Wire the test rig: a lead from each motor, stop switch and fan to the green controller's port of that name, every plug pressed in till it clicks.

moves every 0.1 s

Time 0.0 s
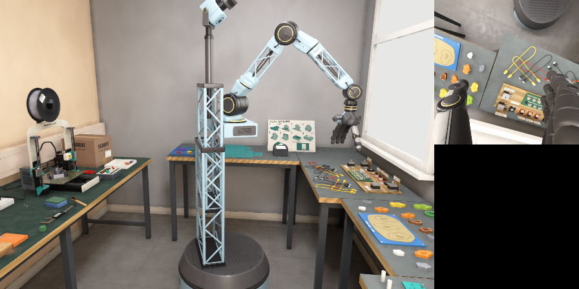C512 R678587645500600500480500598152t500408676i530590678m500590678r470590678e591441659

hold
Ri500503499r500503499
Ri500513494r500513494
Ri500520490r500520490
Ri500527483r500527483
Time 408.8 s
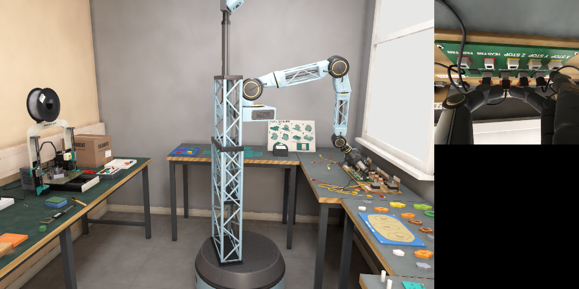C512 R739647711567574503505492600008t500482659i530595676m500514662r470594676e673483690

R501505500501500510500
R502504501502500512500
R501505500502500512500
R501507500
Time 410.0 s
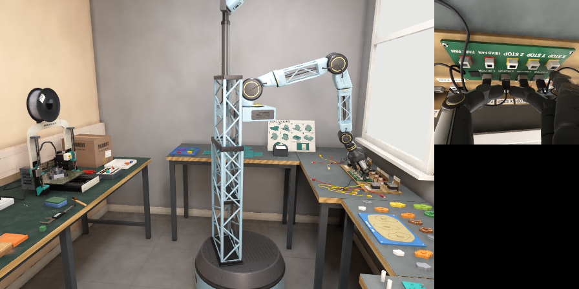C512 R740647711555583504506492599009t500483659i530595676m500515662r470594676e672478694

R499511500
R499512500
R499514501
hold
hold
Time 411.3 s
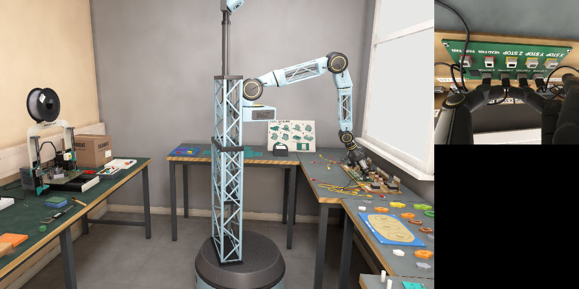C512 R740646712554584504507491599008t500482658i530615664m500514659r470616664e672477693

Rr500508493
Rt500497500i500506496
Ri500504497
R500497500499499499500
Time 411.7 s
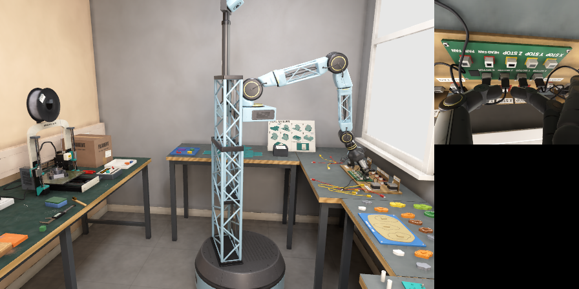C512 R740646712554584504506491599014t500479657i530624657m500517660r470624657e672477693

R500494500498497496500t500499501
R500494499496492491500
R500496499495488487500t500500501e500509482
R501498499495484487500t500501500e500515475
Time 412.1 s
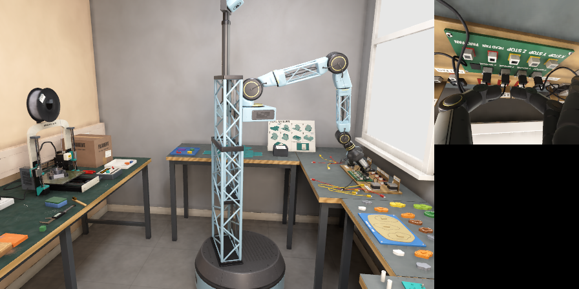C512 R740644712563577507495496600015t500478658i530625657m500517660r470624657e671478690

R503499499497482489500
R504500499499484493500t500501500
R503500499500489497500t500502500m500499500
R502500500500494499500t500505500m500496500
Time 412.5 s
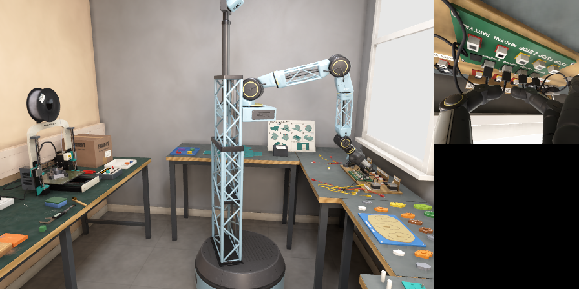C512 R741643712568571519473500596014t500480658i530625657m500517660r470624657e671482680

Rt500502499m500498499
Rt500507496i500497503m500489494r500496503
Rt500502500i500499500m500498500r500501500
Rt500502499i500499501m500496499r500500501
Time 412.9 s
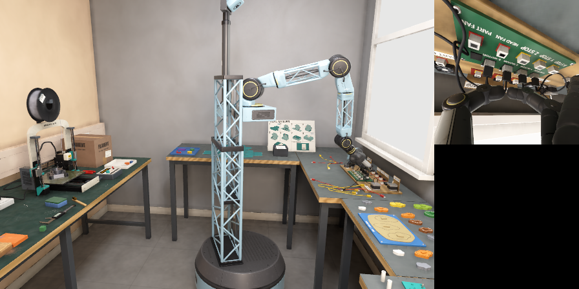C512 R741643712568570520471500596002t500485656i530623658m500510657r470623658e670482679

Rt500507497i500496503m500490496r500496504
Rt500499501i500501499m500502502r500500499
Rt500499502r500502498
R500502500m500507504
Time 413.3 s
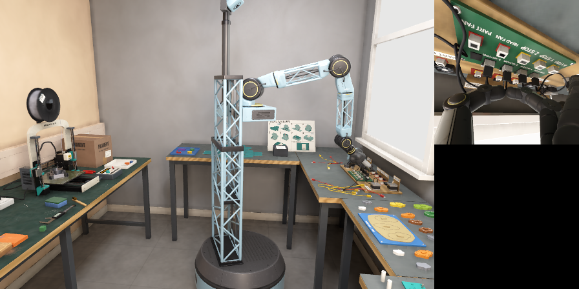C512 R741643712568570520471500596001t500485657i530623658m500510659r470620661e670482679

R500504500t500499502m500503502r500503497
R500505500r500504496
R500505500
R499505500
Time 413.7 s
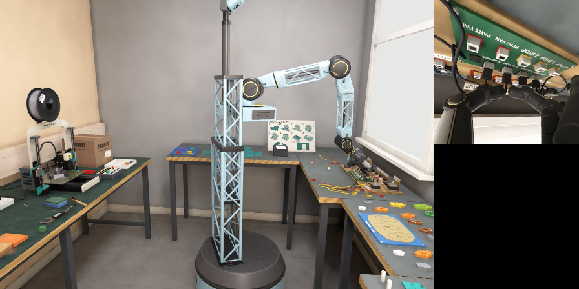C512 R742645712568570520471500596005t500484659i530624657m500513661r470621661e671484679

R499506500
R499506500
R499506500
R498508500501500500500t500499500m500500499
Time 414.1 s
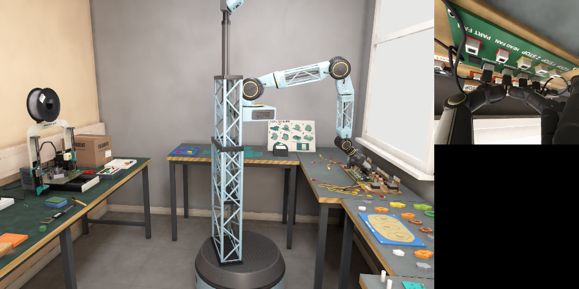C512 R742646712568570520471501596005t500485658i530624657m500513661r470621660e671485679

R498510500t500499500
R498511500
R497511501t500499502
Rt500499501m500499500r500503497
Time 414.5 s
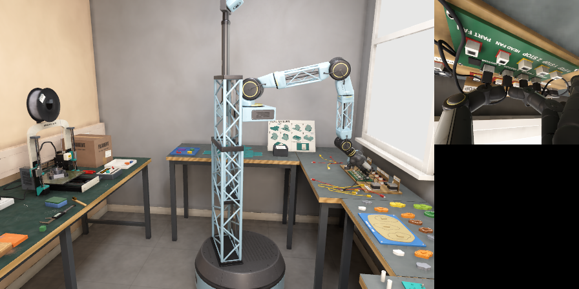C512 R742647712569570520471501596004t500485656i530624657m500513659r470621660e671486679

Rt500502500i500496504m500495498r500501499
Rt500504499i500493506m500492496r500497502
Rt500505499i500493506m500491496r500494505
Ri500492506m500493497r500494505
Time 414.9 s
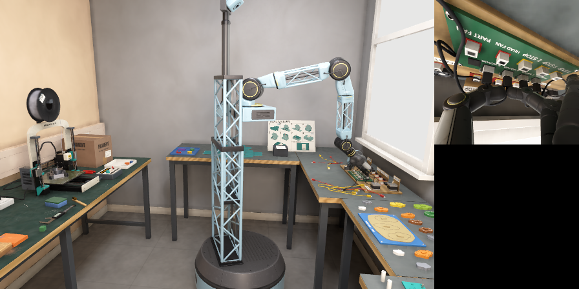C512 R742647712569570520471501596000t500487654i530618662m500509657r470615666e672486679

Rt500503501i500492506m500494498r500495503
R498508500t500502501m500495499
R499503500t500500502i500499500m500498500r500502498
R500496499t500496503i500504497m500504502r500511492
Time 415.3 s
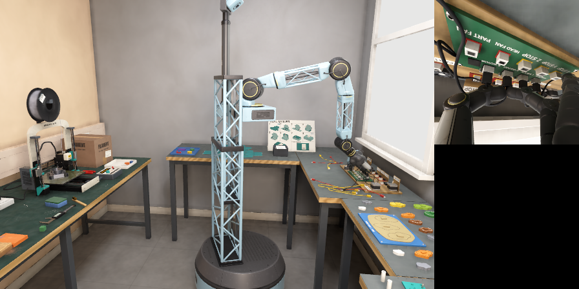C512 R742647712568570520471501596000t500487655i530613666m500509658r470610668e671486679

R495485495t500493503i500509493m500508502r500514489e494486492
R489474487501501500500i500510492m500508502r500511491e488476483
R486470470505505502500t500494501i500507494m500505501
R484473457510510504500t500497501m500501500r500504496
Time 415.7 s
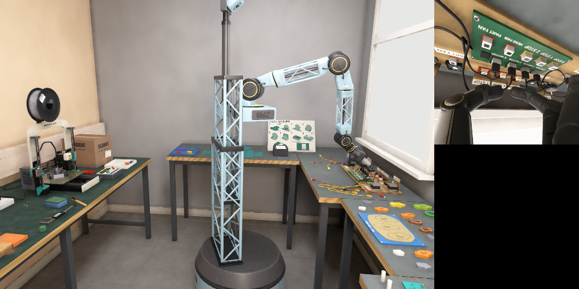C512 R738638705568571520474498597013t500481658i530623658m500517660r470622659e667477672

R478482459516518507500t500496501m500503500
R472490468520524509500t500495500m500505500r500503497e471491447
R470496476522526510500t500496500r500504496e472497450
R472498478522527511500t500498500e473499456
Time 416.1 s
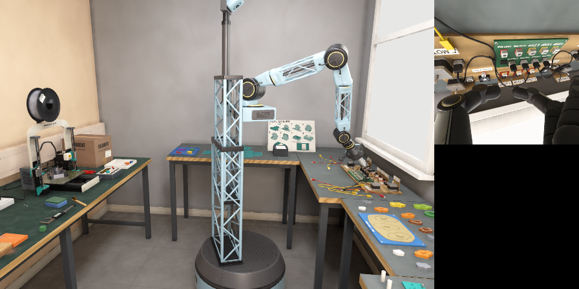C512 R727632691565574518508470595022t500476658i530624657m500521660r470622660e655472651

R475499479521527511500r500503497e474499462
R476500481520528511500e476498468
R477499482519528512500e478497474
R478499482518528512500
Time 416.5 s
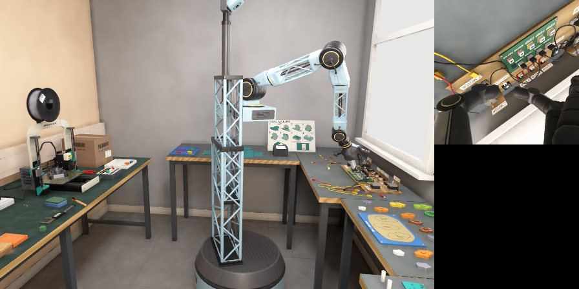C512 R717632682559580515551450570023t500476658i530624657m500522660r470621660e645471637

R479500482517529512500r500503497
R479500483516530513500
R479500484515530513500
R479501483514530513500r500503497
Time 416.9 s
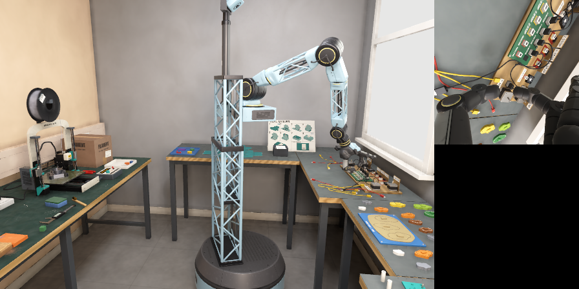C512 R708632674549587511583450526023t500476658i530624657m500522660r470620661e639467632

R479501483513531513500
R479502483511532513500r500503497
R478504483509532514500r500503497
R478505482508532514500r500503497e513484527
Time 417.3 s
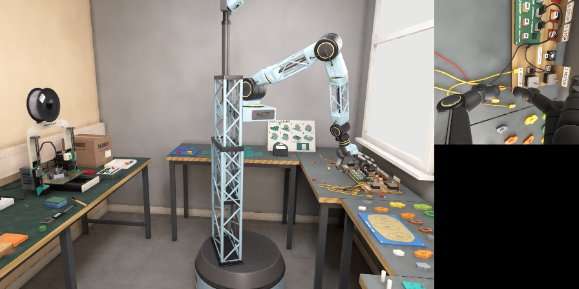C512 R698633667535594506591468476023t500476658i530624657m500522660r470618663e639461636

R478509481506532514500r500506494e520489534
R478512482504532514500
R482516486502527512500
R487518489501522510500
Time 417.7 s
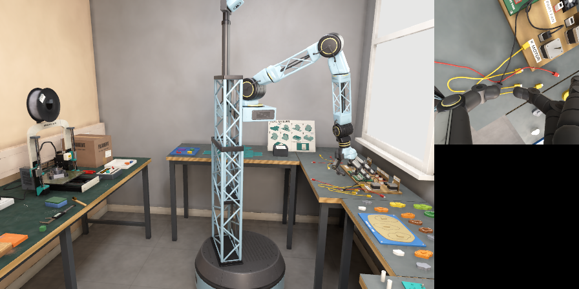C512 R688639659518598502574487434023t500476658i530624657m500522660r470618662e647458650

R488520490500520509500
R492522492499516507500
R495526496498512505500
R497519497498507503500
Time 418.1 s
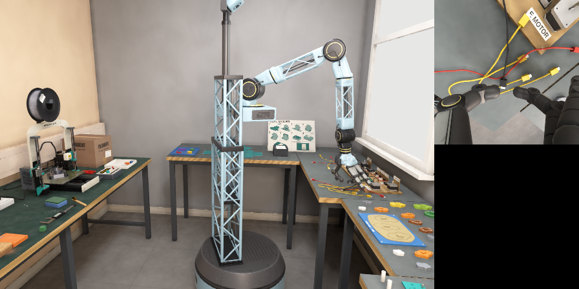C512 R684648656508600499556494418023t500476658i530624657m500522660r470619662e659465665

R498508499
R499500500500500501500
hold
R501500500
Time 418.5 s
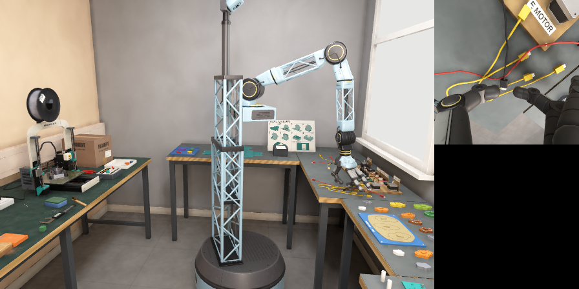C512 R684650656506600498555495416023t500476658i530624657m500522660r470619662e661467669

R500501499
R498505500497500498500
R498509502495500497500
R499511502494500496500
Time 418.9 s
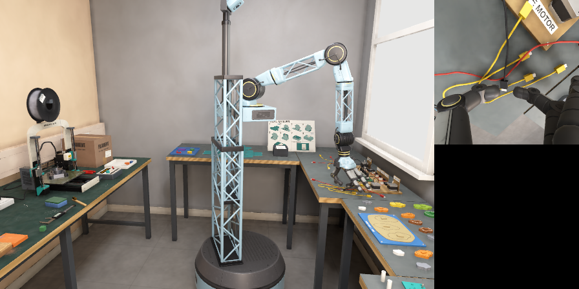C512 R684652656508600494554491417023t500476658i530624657m500522660r470619662e659469661

R501515502495499496500
R500517502497500497500
R500511501
hold
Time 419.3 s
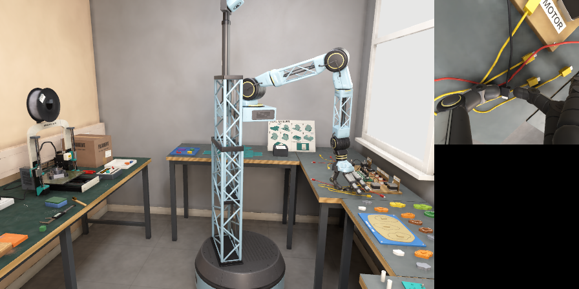C512 R684658656512599490554485417023t500476658i530624657m500522660r470619662e656476650

hold
R500501500t500502500m500498500
Rt500505500m500495500
Rm500495500
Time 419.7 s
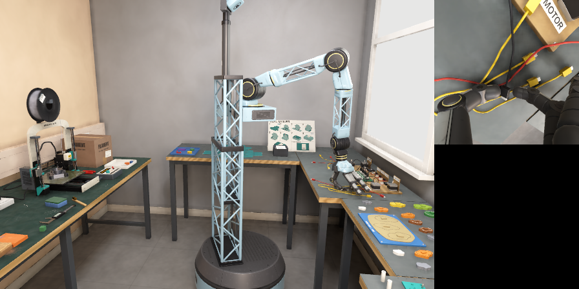C512 R684658656512599490554485417020t500477658i530624657m500520660r470619662e656476650

Rt500504500m500495500
Rt500503500m500495500
Rt500503500m500495500
Rt500500499m500497498
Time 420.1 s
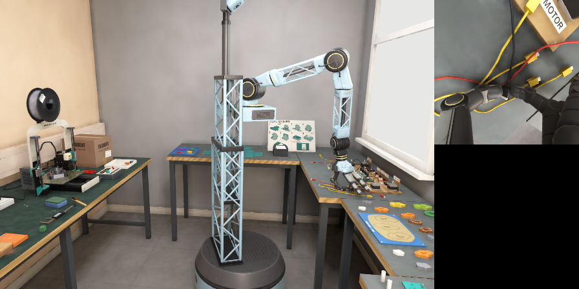C512 R684658656512599490554485417012t500481658i530624657m500516661r470619662e656476649

Rt500503498i500496503m500494497r500504497
Ri500494505m500494497r500502498
Ri500493506r500500499
Ri500493505r500498502
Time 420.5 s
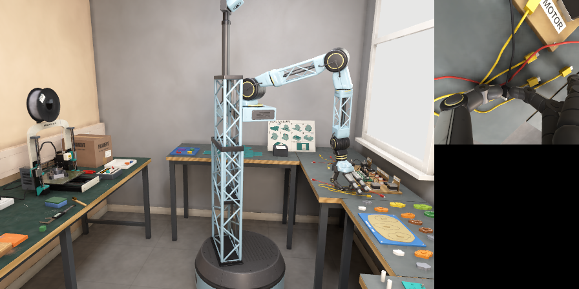C512 R684658656512599490554485417011t500480658i530619662m500515660r470620661e656476649

Rt500504498i500493505m500494497r500493505
R500500500i500494504m500493497r500492506
R500497500t500505498i500494504
R500492500i500494504m500494498r500493504
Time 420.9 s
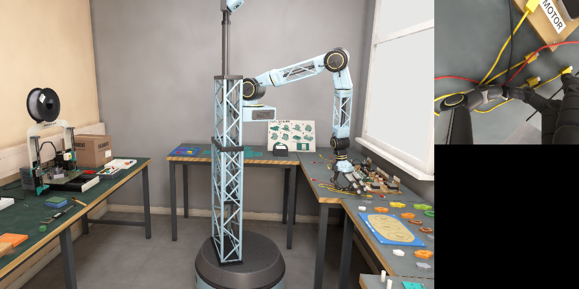C512 R684658656512599490554485417009t500480658i530611667m500513659r470613666e656475650

R500483500t500506497i500495503m500493497r500494504
R500479500i500495503m500492497r500494504
R500486500t500507496i500496503m500491496r500495503
R499495500t500508496i500495503r500495503
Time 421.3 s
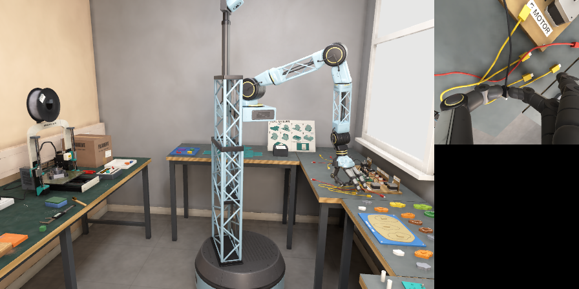C512 R684651656513599490554484417009t500480659i530605671m500513659r470605671e655468653

Rt500508495i500495503m500490495r500495503
R500500500t500509495m500489495r500495503
R500500503499499500500i500496502r500495502
R500501516498496497500
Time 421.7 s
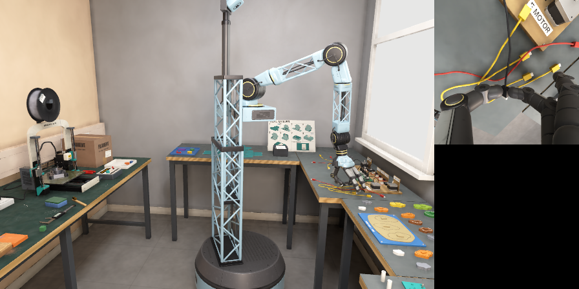C512 R684651657513599489554484418008t500481659i530600674m500512659r470599674e655468653

R500501530498491494500i500496502r500497501e487514469
R501501539496486490500i500496502r500497501e487523465
R502501546494482487500
R504501552493478487500
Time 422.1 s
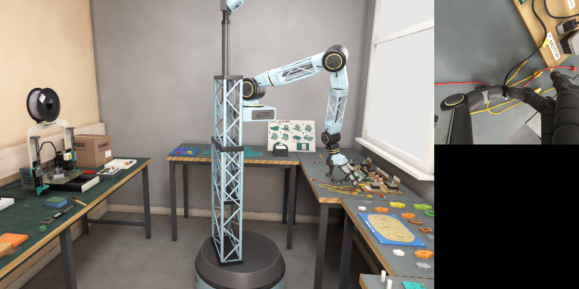C512 R684651672527595487566472431008t500480659i530596676m500512659r470595676e652476643

R504501553492476489500
R503502552492476493500e523518527
R503503552493477498500e526509540
R503502550494479504500e525497549
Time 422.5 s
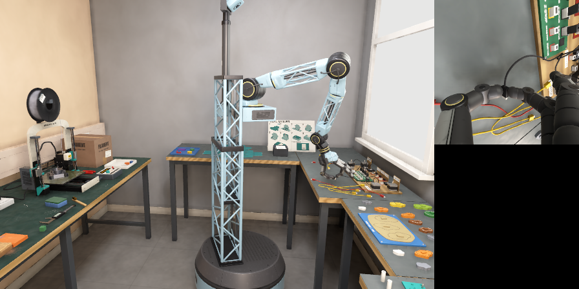C512 R686651694541590489582458461008t500480659i530596676m500512659r470595676e661483654

R502502548495481509500e521490551
R502502544497483513500e517485553
R501502542499485515500e513484550
R498502529501486517500e507482541
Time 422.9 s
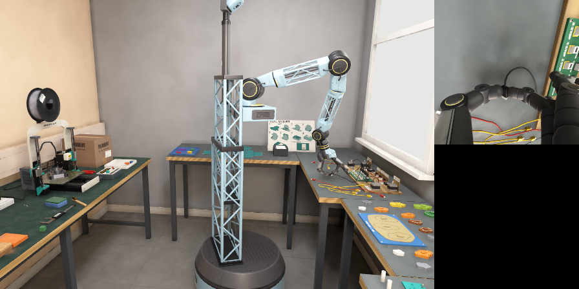C512 R686653714528596494595471487008t500480659i530595676m500512659r470595676e668478676

R492501501502488518500e502477537
R490501480503490516500e500478536
R493509479503494510500e503495524
R496518486502498506500t500507496m500493497e506510511
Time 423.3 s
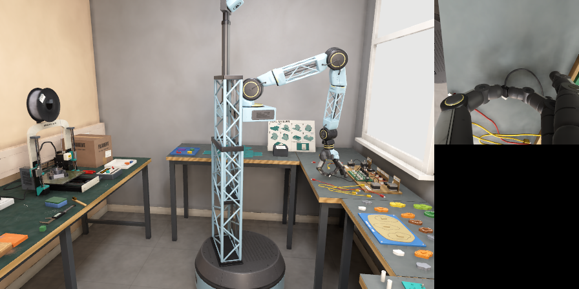C512 R682655711508600499600492501008t500480659i530595676m500512659r470595676e669472689

R498514492t500502499m500498499e505511504
Rt500499500m500501500
hold
Rt500498500m500501500
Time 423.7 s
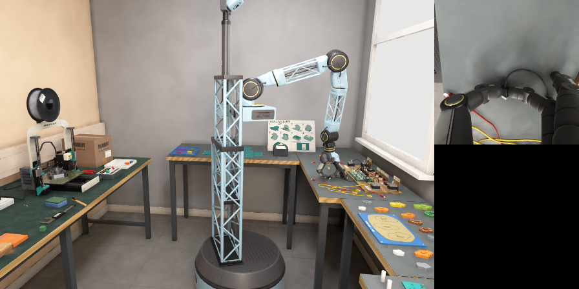C512 R682658710507600500600493502009t500480659i530596676m500513658r470597675e670475686

Rm500502500
R499503499500500502500t500496500i500501499m500505500r500500501
Rt500494500i500512493m500508501r500511495
Rt500496499i500515492m500507501r500519489
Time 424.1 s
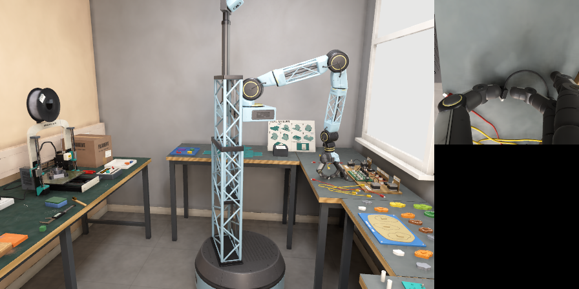C512 R682658710507600500600493502018t500476659i530599674m500517659r470600674e670475686

Ri500525484m500505501r500523485
Rt500500499r500521484
Rr500510491
Rt500501500i500504496r500503497
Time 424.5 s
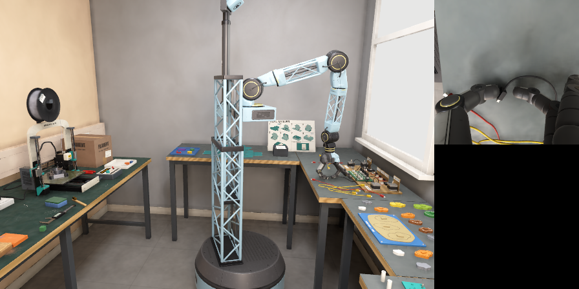C512 R682659709506600500600494502024t500474658i530621660m500522660r470625657e670475689

hold
R500499500i500504496
R500495500
R500489500
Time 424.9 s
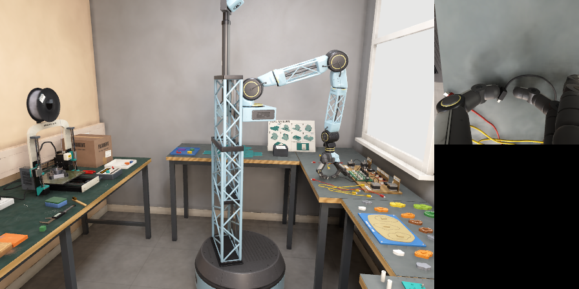C512 R682658709505600500600495502024t500475658i530621660m500522660r470625657e670474690

R499482500
R499478500
R500477500
R500480501
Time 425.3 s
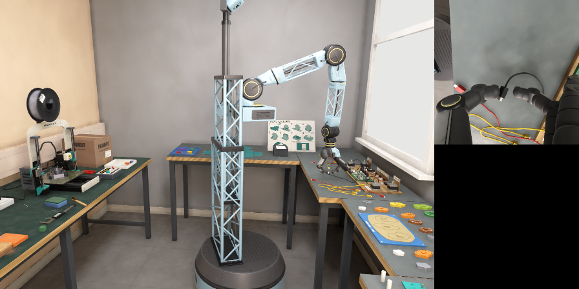C512 R682649709506600500600494502024t500475658i530621660m500522660r470625657e667465695

R499489500
R500496500
hold
hold
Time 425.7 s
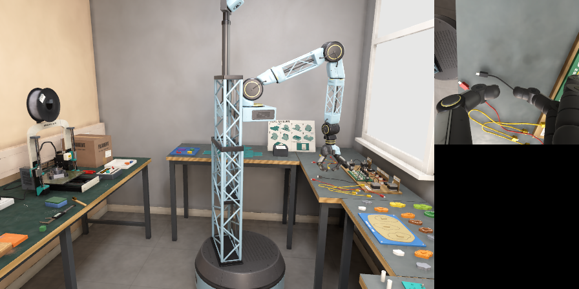C512 R682646709505600500600495502023t500475658i530621660m500522660r470625657e666462698

hold
hold
hold
hold
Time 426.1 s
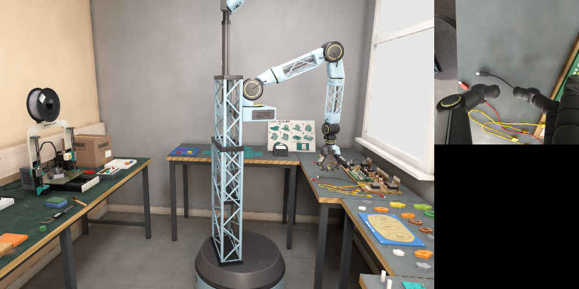C512 R682646709505600500600495502023t500475658i530621660m500522660r470625657e666462698

hold
hold
hold
hold
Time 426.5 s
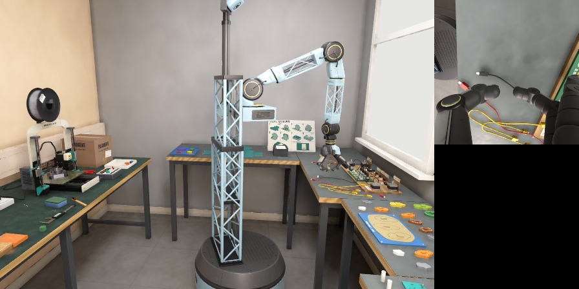C512 R682646709505600500600495502023t500475658i530621660m500522660r470625657e666462698

hold
hold
hold
hold
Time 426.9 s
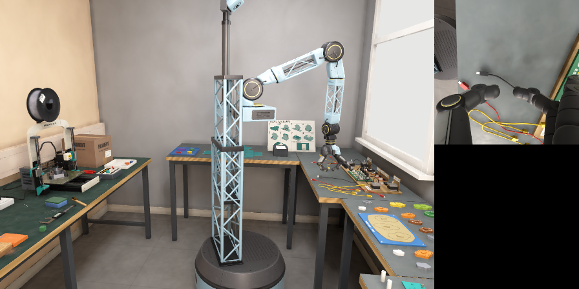C512 R682646709505600500600495502023t500475658i530621660m500522660r470625657e666462698

hold
hold
hold
hold
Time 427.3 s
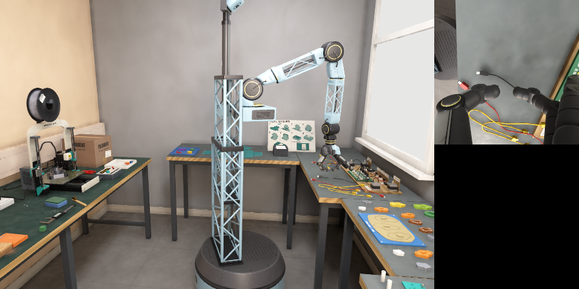C512 R682646709505600500600495502023t500475658i530621660m500522660r470625657e666462698

hold
hold
hold
hold
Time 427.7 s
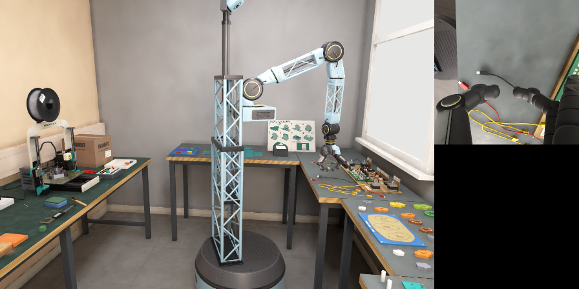C512 R682646709505600500600495502023t500475658i530621660m500522660r470625657e666462698

hold
hold
hold
hold
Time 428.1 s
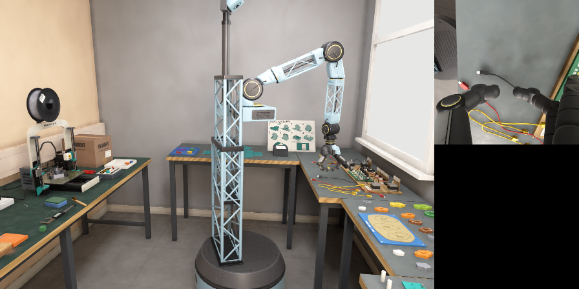C512 R682646709505600500600495502023t500475658i530621660m500522660r470625657e666462698

hold
hold
hold
hold
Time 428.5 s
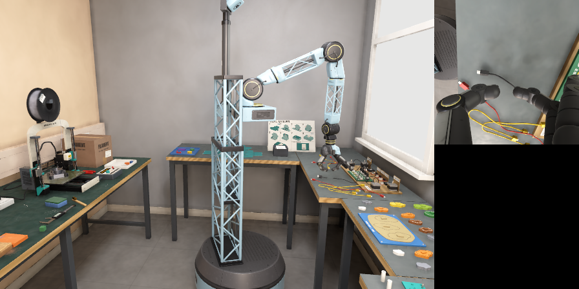C512 R682646709505600500600495502023t500475658i530621660m500522660r470625657e666462698

hold
hold
hold
hold
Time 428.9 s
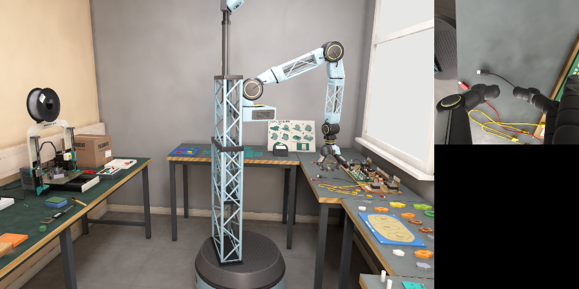C512 R682646709505600500600495502023t500475658i530621660m500522660r470625657e666462698

hold
hold
hold
hold
